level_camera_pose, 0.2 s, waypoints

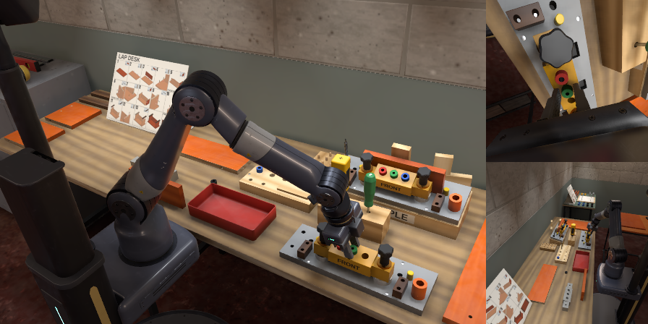R 199 809 811, 28 95 11, 56 -26 79, 27. Base. Camera 899, -5 55 84, 100 9 0
R550702453528595511556474579027 B500500500

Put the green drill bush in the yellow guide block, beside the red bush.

R550702453528595511556474579030
